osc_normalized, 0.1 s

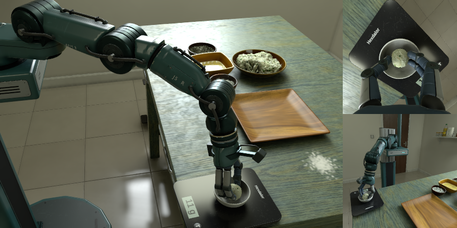R 594 -389 52, 15 -29 -95, -69 -72 10, 30, tips 0 -23 122, 10 21 123, -10 22 123. Camera 358 -861 648, 15 79 -60, 98 -19 0

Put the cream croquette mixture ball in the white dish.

[0.000, 0.000, 0.000, 0.000, 0.000, 0.000, 0.47, 0.000, 0.000, 0.000, 0.000, 0.000, 0.000, 0.000, 0.000, 0.000]
